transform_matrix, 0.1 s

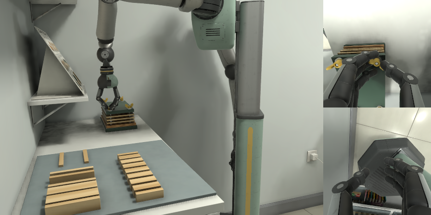R -98 -229 511, 1 0 -100, -71 71 -1, 31, tips 0 -25 145, 23 23 146, 0 24 147, -23 23 146. L 511 148 981, -1 -1 -100, 93 36 -1, 14, tips 0 16 143, 23 -5 145, 0 -16 148, -23 -5 145. Base. Camera 32 1357 1236, 19 -96 -21, -98 -18 -3
right matrix: -0.708 -0.706 0.013 -0.098 -0.706 0.708 -0.001 -0.229 -0.008 -0.010 -1.000 0.511; gripper: 0.031; thumb: 0.000 -0.025 0.145; index: 0.023 0.023 0.146; middle: 0.000 0.024 0.147; ring: -0.023 0.023 0.146
left matrix: -0.356 0.934 -0.006 0.511 0.934 0.356 -0.007 0.148 -0.005 -0.008 -1.000 0.981; gripper: 0.014; thumb: 0.000 0.016 0.143; index: 0.023 -0.005 0.145; middle: 0.000 -0.016 0.148; ring: -0.023 -0.005 0.145
base: 0.000 0.000 0.000

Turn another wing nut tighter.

right matrix: -0.708 -0.706 0.013 -0.098 -0.706 0.708 0.001 -0.229 -0.010 -0.009 -1.000 0.512; gripper: 0.030; thumb: 0.000 -0.026 0.145; index: 0.023 0.023 0.147; middle: 0.000 0.023 0.146; ring: -0.023 0.024 0.146
left matrix: -0.331 0.944 -0.008 0.511 0.944 0.331 -0.003 0.148 0.000 -0.009 -1.000 0.979; gripper: 0.000; thumb: 0.000 0.011 0.141; index: 0.023 -0.008 0.145; middle: 0.000 -0.007 0.145; ring: -0.023 -0.008 0.145
